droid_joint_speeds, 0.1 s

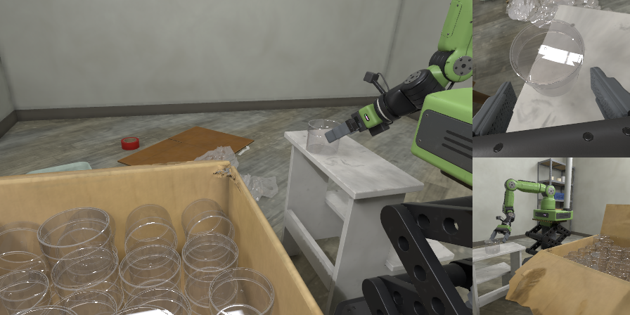R joints 19 80 -1 104 -43 -34 119, 507 9 570, 67 35 -66, 46 -89 0, 94. Torso joints 60. Camera -202 507 859, 87 -25 -42, -27 -96 3

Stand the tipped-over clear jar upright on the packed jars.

[-0.12, 0.26, 0.11, -0.53, 0.29, 0.11, 0.34, 0.00, 0.000]
